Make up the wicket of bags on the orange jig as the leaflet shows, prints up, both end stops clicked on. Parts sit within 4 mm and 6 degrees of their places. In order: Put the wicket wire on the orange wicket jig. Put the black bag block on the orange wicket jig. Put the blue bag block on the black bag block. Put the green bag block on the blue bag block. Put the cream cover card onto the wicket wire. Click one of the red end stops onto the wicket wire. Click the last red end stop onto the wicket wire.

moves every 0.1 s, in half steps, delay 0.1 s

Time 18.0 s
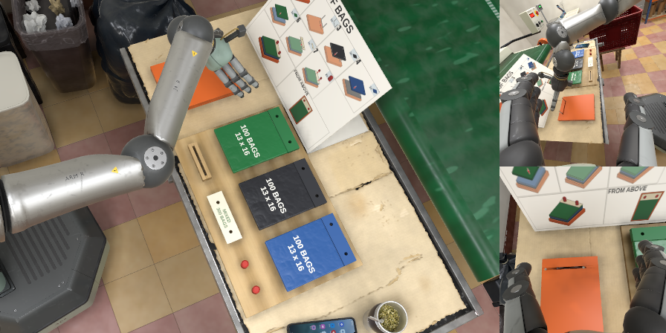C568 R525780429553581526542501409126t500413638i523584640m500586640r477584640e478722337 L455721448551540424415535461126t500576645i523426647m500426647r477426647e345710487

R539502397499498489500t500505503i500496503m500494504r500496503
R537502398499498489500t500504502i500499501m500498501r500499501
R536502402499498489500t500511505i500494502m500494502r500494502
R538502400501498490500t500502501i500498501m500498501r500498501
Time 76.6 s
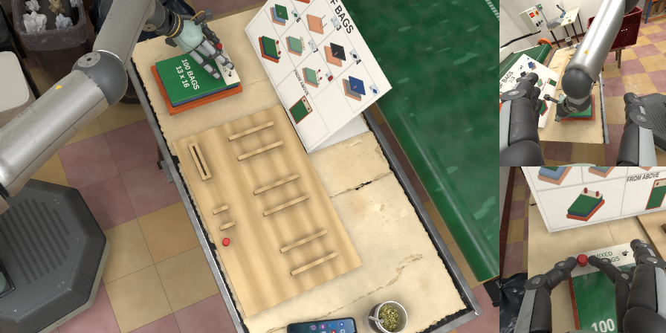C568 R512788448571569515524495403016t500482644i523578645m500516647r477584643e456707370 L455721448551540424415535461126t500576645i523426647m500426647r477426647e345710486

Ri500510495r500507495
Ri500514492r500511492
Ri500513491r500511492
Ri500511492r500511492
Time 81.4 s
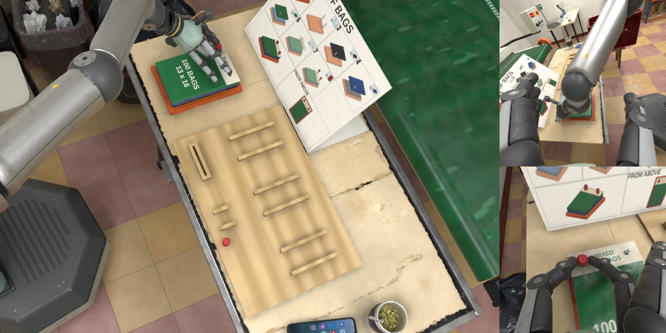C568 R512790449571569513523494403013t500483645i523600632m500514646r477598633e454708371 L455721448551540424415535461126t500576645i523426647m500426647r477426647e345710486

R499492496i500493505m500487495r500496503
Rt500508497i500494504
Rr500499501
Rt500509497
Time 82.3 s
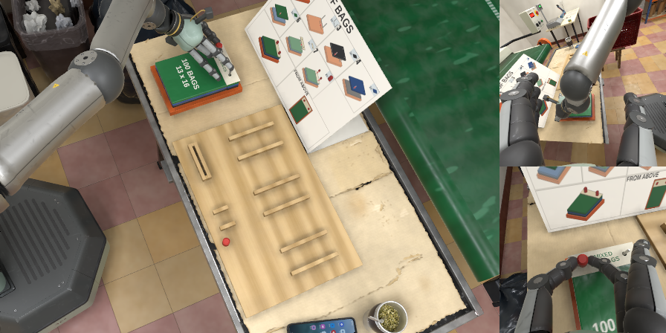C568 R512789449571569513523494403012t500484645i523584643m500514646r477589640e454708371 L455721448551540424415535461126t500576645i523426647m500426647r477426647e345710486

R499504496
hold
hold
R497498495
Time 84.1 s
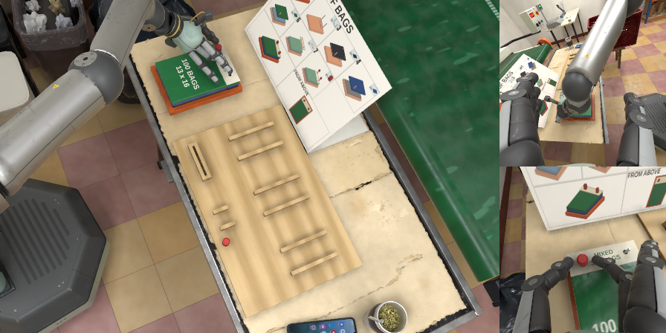C568 R512790449571569513523494403029t500476645i523593637m500523647r477598633e454708371 L455721448551540424415535461126t500576645i523426647m500426647r477426647e345710486

Ri500506495
Ri500504496
R499494498
R499476498
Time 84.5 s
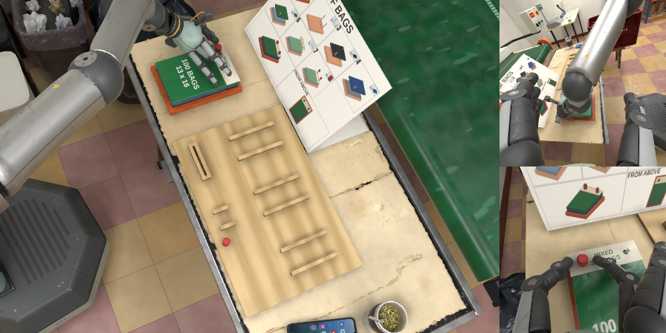C568 R512790449571569513523494403030t500475645i523601631m500523647r477602629e454708371 L455721448551540424415535461126t500576645i523426647m500426647r477426647e345710486

R500456492
R504448462
R506456429
R513472404500502500500
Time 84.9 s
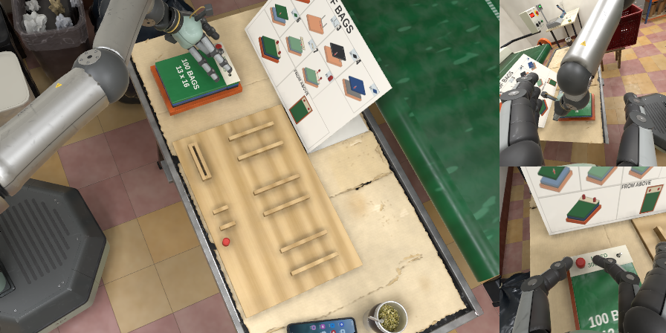C568 R513782444571569513524494403030t500475645i523602629m500523647r477602630e464699364 L455721448551540424415535461126t500576645i523426647m500426647r477426647e345710487

R513492394
R512500390500502500500
R511500387
R511502387
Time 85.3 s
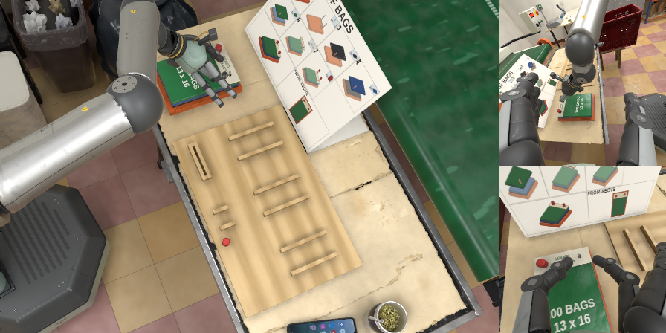C568 R515780424572569513523495403030t500475645i523602629m500523647r477602630e475695350 L455721447551540424415535461126t500576645i523426647m500426647r477426647e345710486

R512502390498502499500
R513502388500504500500
R512500390
R514500390
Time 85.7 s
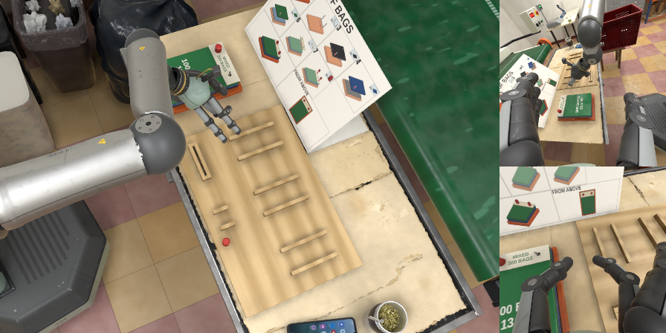C568 R518780397572569512521495402030t500475645i523602629m500523647r477602630e486691325 L455721448551540424415535461126t500576645i523426647m500426647r477426647e345710487

R512500390498502501500e517486405
R512502390e512490406
R512500391500502500500e506494396
R512500390e502498391
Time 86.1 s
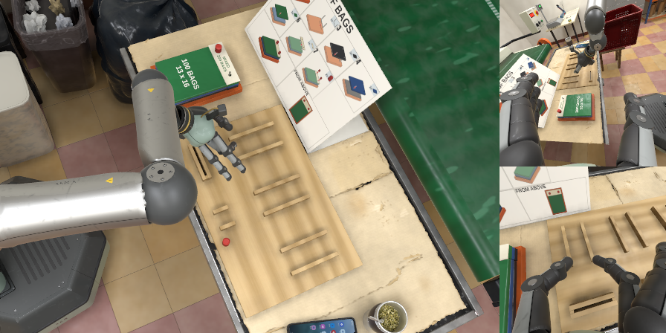C568 R521781376572569511521494402030t500475645i523602629m500523647r477602630e489689309 L455721447551540424415535461126t500576645i523426647m500426647r477426647e345710487

R512502391500502500500e492498388
R512506391e481516373
R512508390500502500500e470530362
R512516390e458534361
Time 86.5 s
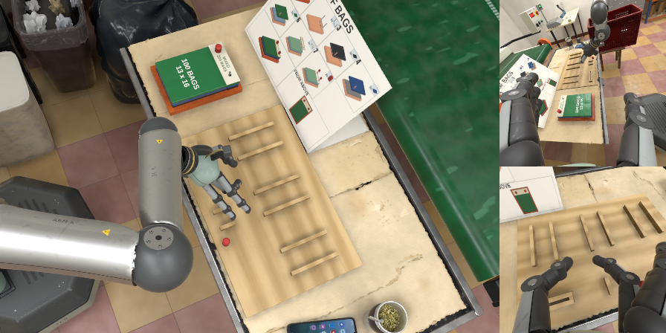C568 R524781353572569510519494402030t500475645i523602629m500523647r477602630e487690282 L455721447551540424415535461126t500576645i523426647m500426647r477426647e345710487

R513518396e442536365
R511524395500502500500e430540374
R511528395e420538386
R512530398
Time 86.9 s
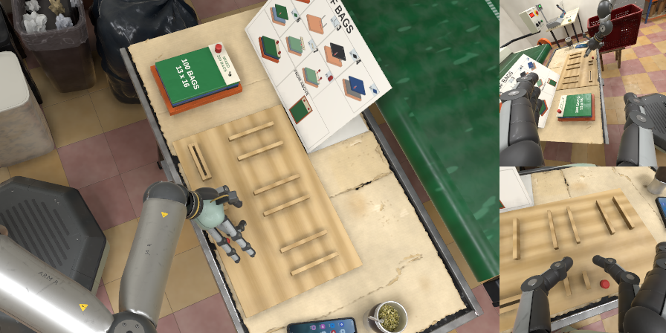C568 R527787326571569509517494402030t500475645i523602629m500523647r477602630e470700246 L455720447551540424415535461126t500576645i523426647m500426647r477426647e345710486

R511530404
R509524426501500498500
R505516450
R502506476
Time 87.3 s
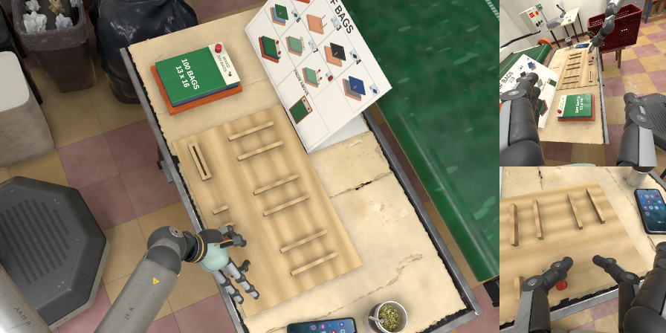C568 R530792309572569508517494402030t500475645i523602629m500523647r477602630e458702235 L455720447551541424415535461126t500576645i523426647m500426647r477426647e345710486

hold
R498498499
hold
hold
hold
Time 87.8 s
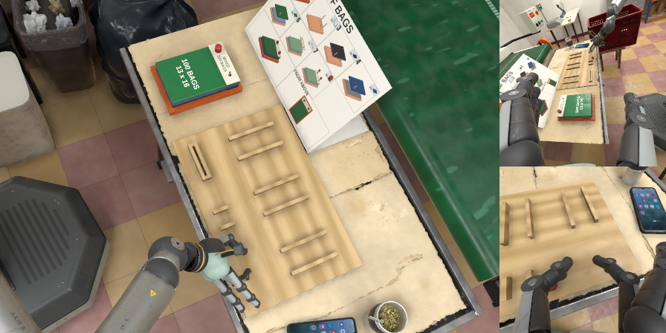C568 R530793306572569509517494402030t500475645i523602629m500523647r477602630e456703233 L455721447551541424415535461126t500576645i523426647m500426647r477426647e345710487

R498500501
R497500503
hold
hold
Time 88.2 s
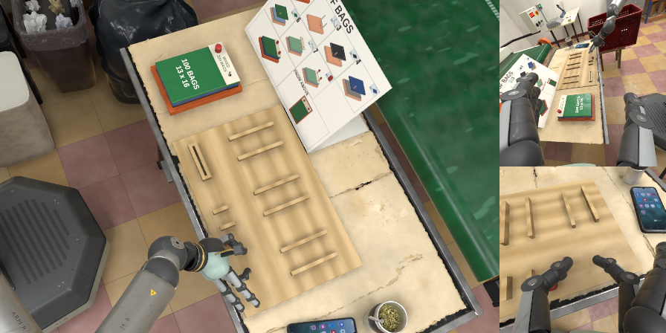C568 R530794306572569509517494402030t500475645i523602629m500523647r477602630e456703234 L455721447551541424415535461126t500576645i523426647m500426647r477426647e345710486

hold
R486498513500496500500
R472498530500492500500
R462498544500488500500
R456498550500486500500
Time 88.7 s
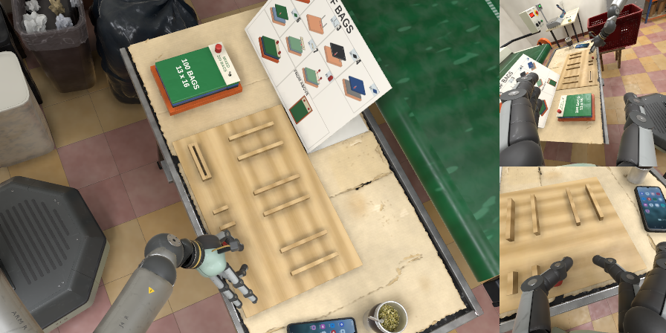C568 R527794309571569511520494402030t500475645i523602629m500523647r477602630e457703234 L455721447551541424415535461126t500576645i523426647m500426647r477426647e345710486

R459498545500488500500
R471498534500492500500
R485498519
R492500506500498500500
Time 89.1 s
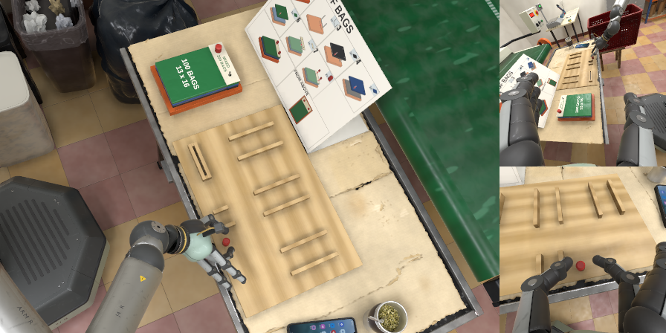C568 R519793319570569517529494404030t500475645i523602629m500523647r477602630e460703237 L455721447551541424415535461126t500576645i523426647m500426647r477426647e345710486

hold
R499498498
hold
R499500498t500502500m500498500
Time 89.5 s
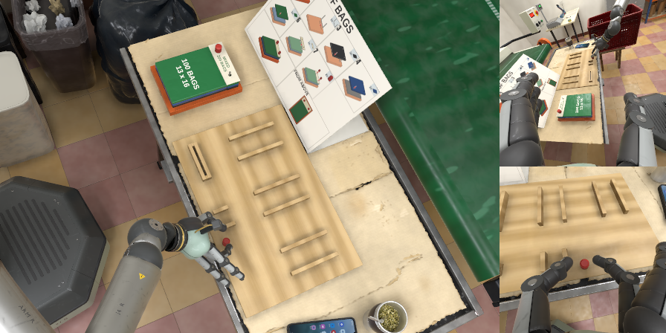C568 R519794320570569517529494404030t500475645i523602629m500523647r477602630e460703236 L455721447551541424415535461126t500576645i523426647m500426647r477426647e345710486

R499510498t500504499i500499501m500494498
R499522496t500502500i500501500m500498500
R499526496
R499522496
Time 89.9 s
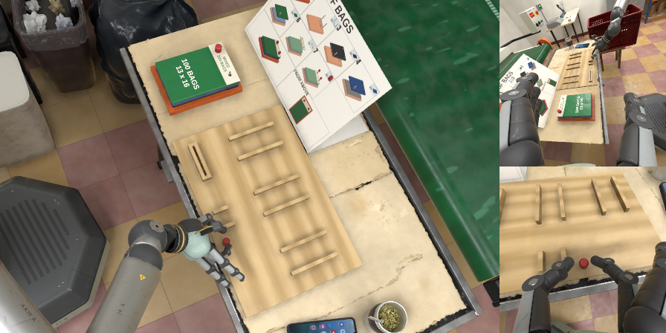C568 R519797319570569517529494404024t500478645i523603629m500520646r477602630e461704237 L455721447551541424415535461126t500576645i523426647m500426647r477426647e345710487

R498518499i500499501
R498512501
R498506499
Rt500498500
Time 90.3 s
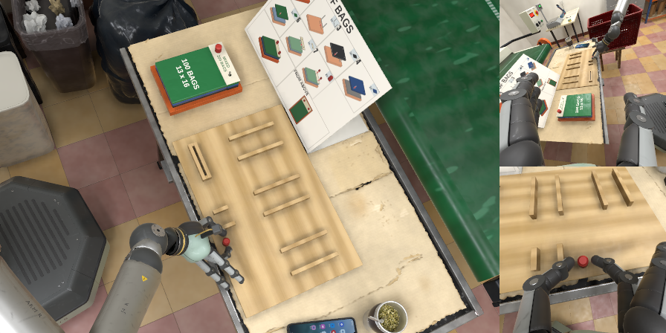C568 R519800319570569517529494404024t500479645i523603629m500521647r477602630e462705239 L455721447551541424415535461126t500576645i523426647m500426647r477426647e345710486

hold
hold
Rt500502501m500496500
R498500501t500503501m500494500
Rt500504501
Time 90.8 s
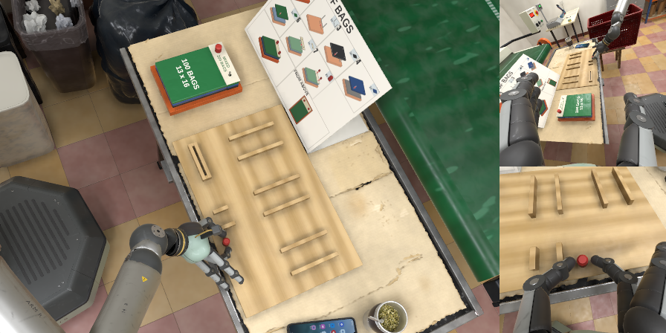C568 R519801319570569517529494404021t500480645i523603629m500519647r477602630e462705239 L455721447551541424415535461126t500576645i523426647m500426647r477426647e345710486

Rt500505500m500494499
Rt500505500m500494500
Rt500502499m500496498
Rt500505498i500498502m500490496r500498501
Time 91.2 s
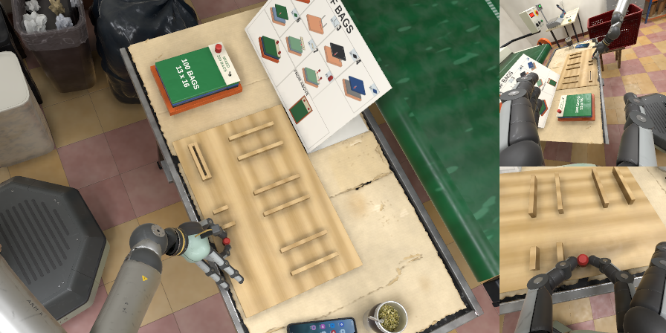C568 R519801319570569517529494404014t500484645i523603629m500516648r477602630e462705239 L455721447551540424415535461126t500576645i523426647m500426647r477426647e345710486

Rt500508496i500494505m500485493r500495504
Rt500510496i500494505m500485494r500494505
Ri500494505r500494505
Ri500494505m500485494r500494505
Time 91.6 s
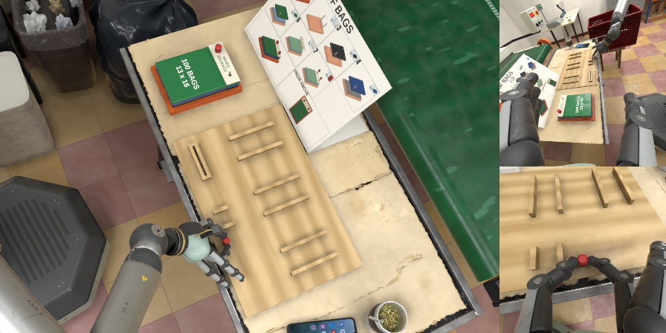C568 R519801319570569517529494404013t500484645i523597634m500514646r477597634e462705239 L455721447551541424415535461126t500576645i523426647m500426647r477426647e345710487

Ri500494505r500493505
Ri500493505r500493504
Rr500494504
Rr500494504
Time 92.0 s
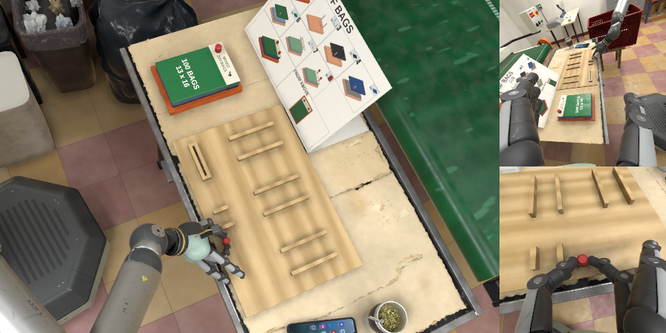C568 R519801319570569517529494404012t500484645i523590639m500514646r477589640e462705239 L455721447551541424415535461126t500576645i523426647m500426647r477426647e345710487

Ri500498501r500493504
R498496499i500498501r500496502
R498480499
R498460499i500497502r500498501
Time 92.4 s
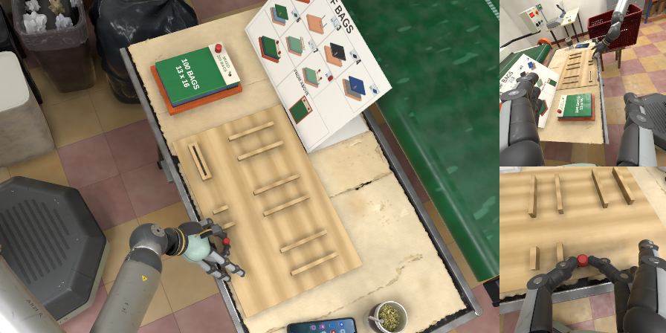C568 R519800319570569517529494404012t500484645i523587641m500514646r477583643e462705239 L455721447551541424415535461126t500576645i523426647m500426647r477426647e345710487

R496436499i500496502r500497501
R496418507
R495422534500498500500
R494436563500496500500i500498501r500497501
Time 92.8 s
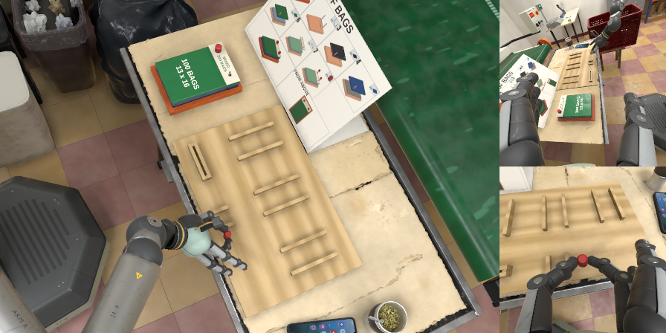C568 R519784322570569518530495405012t500484645i523583643m500514646r477580644e459702236 L455720447551540424415535461126t500576645i523426647m500426647r477426647e345710486

R494462585500494500500
R496486596500494500500i500497501
R494496604500494500500e584488615
R490500603500492500500e573486614
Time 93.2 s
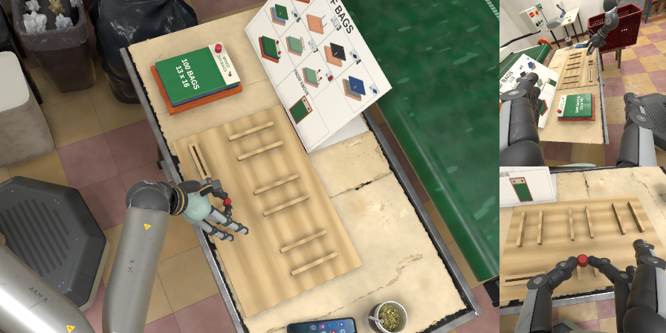C568 R518779343569569522534495406012t500484645i523580644m500514646r477578645e475699254 L455721447551541424415535461126t500576645i523426647m500426647r477426647e345710486

R490498601500492500500i500497501
R490498601500494500500
R490500601500494500500
R490500603500492500500
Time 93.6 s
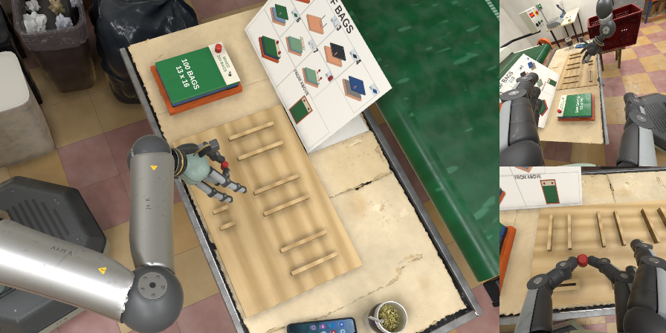C568 R516780365568569525539495408012t500484645i523578645m500514646r477578645e486698279 L455721447551541424415535461126t500576645i523426647m500426647r477426647e345710487

R492498603501492498500
R492498601502492499500
R491498599502492501500
R490498601500492500500e502500596
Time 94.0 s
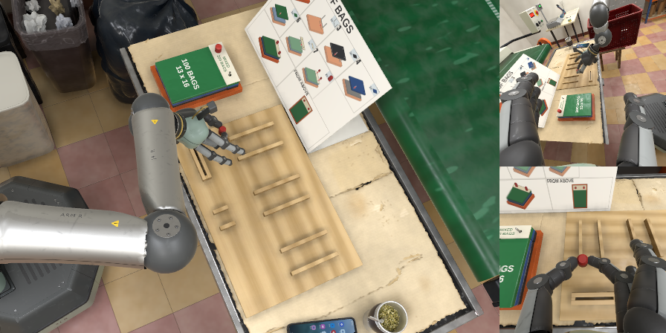C568 R515780385567568529544495410012t500484645i523577645m500514646r477578645e489699295 L455721447551540424415535461126t500576645i523426647m500426647r477426647e345710487

R493498599501494498500
R493498599502494499500
R491500599502492501500
R494500595502492501500
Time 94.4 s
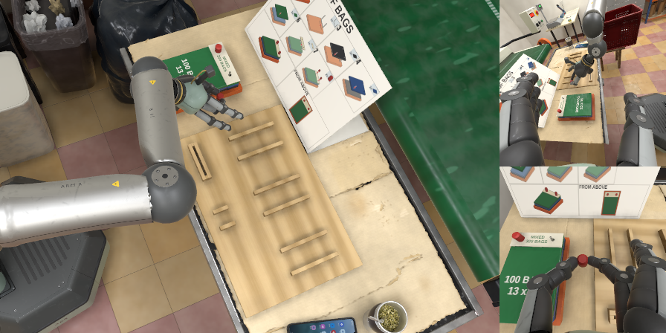C568 R513780408565568533549496413012t500484645i523577645m500514646r477578645e488700315 L455721448551540424415535461126t500576645i523426647m500426647r477426647e345710487

R502508581502494499500
R508514566501494498500
R514518541
R516516519
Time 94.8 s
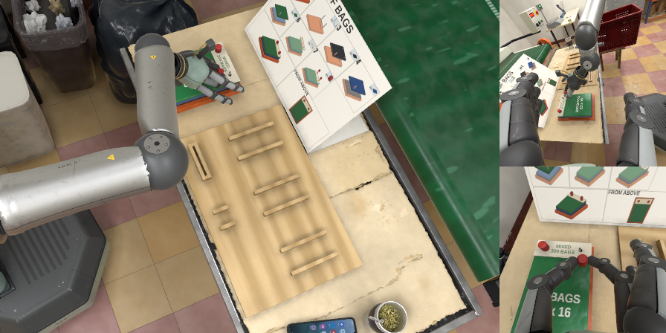C568 R514783426564568536552495415012t500484645i523577645m500514646r477578645e485702330 L455721448551540424415535461126t500576645i523426647m500426647r477426647e345710487

R510510503502500501500
hold
hold
hold
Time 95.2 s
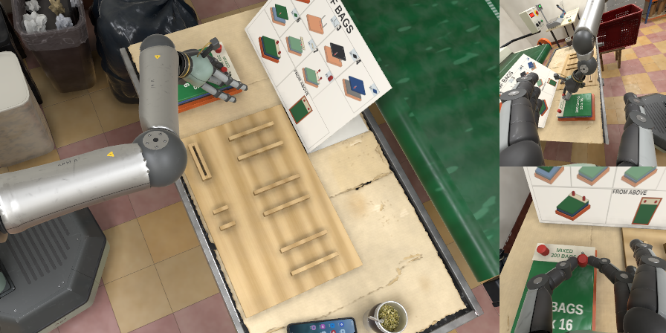C568 R516785427564568536552496415012t500484645i523577645m500514646r477578645e484704331 L455721447551540424415535461126t500576645i523426647m500426647r477426647e345710487

hold
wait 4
R499496496
hold
R501498496
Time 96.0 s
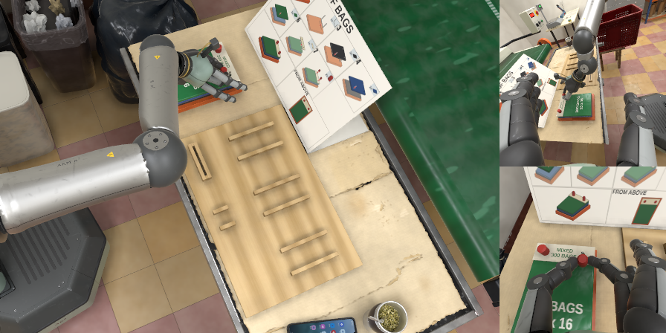C568 R516784427564568536552496415012t500484645i523577645m500514646r477578645e484703331 L455721448551540424415535461126t500576645i523426647m500426647r477426647e345710487

hold
hold
R506500502
R515500506501500498500
R518500509
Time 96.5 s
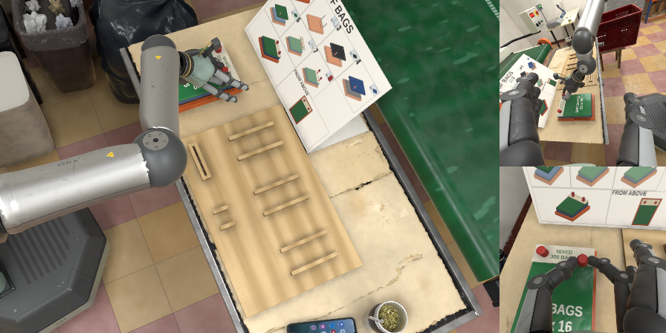C568 R518785428564567536552496415012t500484645i523577645m500514646r477578645e484704332 L455721447551540424415535461126t500576645i523426647m500426647r477426647e345710487

R516502508502500499500
R511502505
R506502500
R501502498
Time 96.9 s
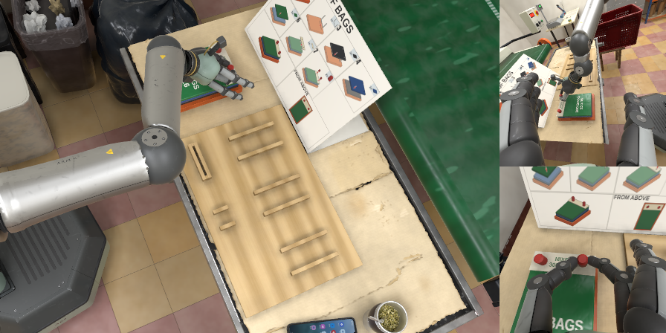C568 R520785429565567537552496415012t500484645i523577645m500514646r477578645e484704333 L455721448551540424415535461126t500576645i523426647m500426647r477426647e345710487

R499504496
R499506496
R501508498
R501508498
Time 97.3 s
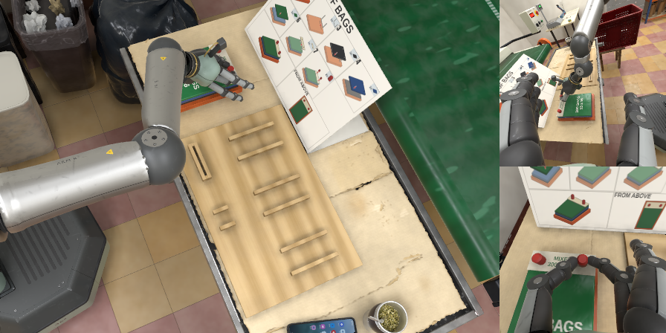C568 R520787429565567537552496415012t500484645i523577645m500514646r477578645e483705333 L455721448551540424415535461126t500576645i523426647m500426647r477426647e345710487

R499510498
R499510498
R499508498
hold
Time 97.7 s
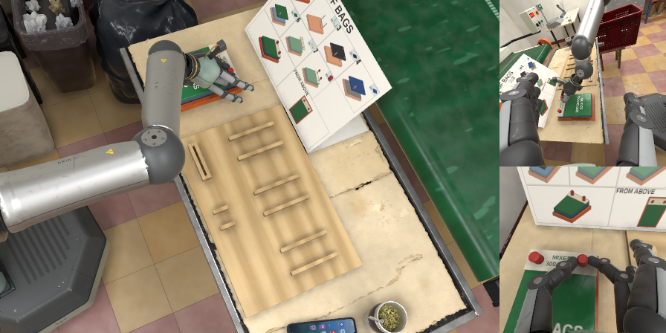C568 R520789429565567537552496415012t500484645i523577645m500514646r477578645e483706333 L455721448551540424415535461126t500576645i523426647m500426647r477426647e345710487

hold
hold
Rt500505498m500493498
Rt500499500m500499500
Rm500501500
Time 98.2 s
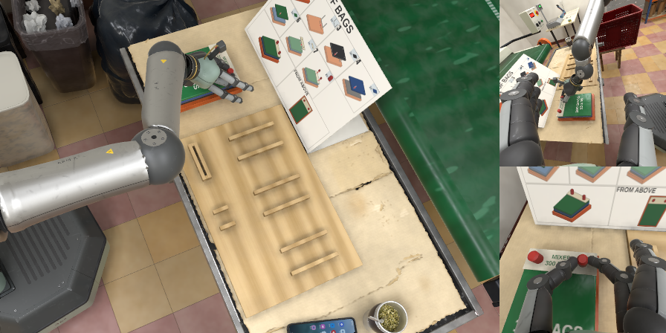C568 R520790429565567537552496415013t500484645i523577645m500514646r477578645e483706333 L455721448551540424415535461126t500576645i523426647m500426647r477426647e345710487

Rt500499500
R501490498498500501500t500499500m500501500
R501484498495500503500t500499500
R501482498495500503500t500497500m500503500
